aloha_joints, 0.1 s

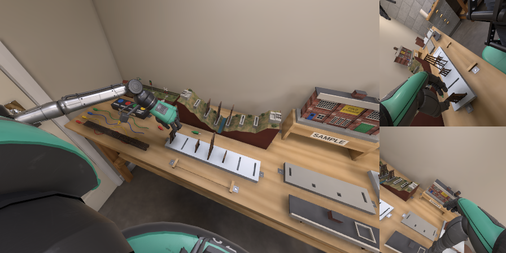R joints 5 98 24 127 -90 79 -139, 392 -306 1268, 0 0 -100, 100 0 0, 96, tips 15 -12 123, 21 106 124, 4 106 125, -13 107 122, -28 104 102. L joints 29 73 -40 104 106 -58 -83, 428 279 981, 27 -1 -96, 1 100 0, 18, tips 15 -30 124, 24 -63 126, 6 -63 125, -10 -40 66, -21 -39 59. Torso joints 379. Base. Head 24 46. Camera 82 33 1437, 62 28 -73, 41 -91 -1
[0.502, 1.269, -0.699, 1.813, 1.845, -1.010, -1.447, 0.18, 0.015, -0.030, 0.124, 0.024, -0.063, 0.126, 0.006, -0.063, 0.125, -0.010, -0.040, 0.066, -0.021, -0.039, 0.059, 0.085, 1.706, 0.426, 2.218, -1.575, 1.376, -2.428, 1.00, 0.015, -0.012, 0.123, 0.021, 0.106, 0.124, 0.004, 0.106, 0.125, -0.013, 0.107, 0.122, -0.028, 0.104, 0.102, 0.379, 0.000, 0.000, 0.000, 0.419, 0.803]

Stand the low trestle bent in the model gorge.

[0.499, 1.267, -0.701, 1.810, 1.843, -1.008, -1.450, 0.18, 0.015, -0.030, 0.124, 0.024, -0.063, 0.125, 0.006, -0.063, 0.125, -0.010, -0.040, 0.066, -0.021, -0.039, 0.059, 0.085, 1.706, 0.426, 2.218, -1.576, 1.377, -2.428, 1.00, 0.015, -0.012, 0.123, 0.021, 0.106, 0.124, 0.004, 0.106, 0.125, -0.013, 0.107, 0.122, -0.028, 0.104, 0.102, 0.379, 0.000, 0.000, 0.000, 0.418, 0.803]
